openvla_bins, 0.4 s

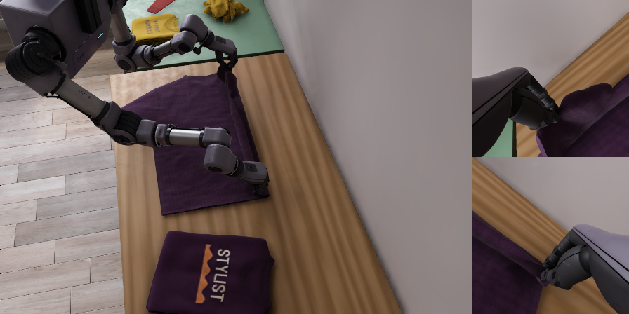R 72 92 1667, 16 63 76, 97 -26 1, 0, tips 15 35 125, 21 49 125, 5 50 126, -11 46 122, -28 48 110. L -27 -343 1919, 15 65 75, -99 13 8, 0, tips 14 -38 125, 21 -51 126, 5 -49 126, -11 -47 122, -28 -48 110. Base. Camera 1370, 0 -66 -75

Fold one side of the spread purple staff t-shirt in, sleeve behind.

128 128 128 128 128 128 0 128 128 128 128 128 128 128 128 128 128 128 128 128 128 128 128 128 128 128 128 128 0 128 128 128 128 128 128 128 128 128 128 128 128 128 128 128 129 129 128
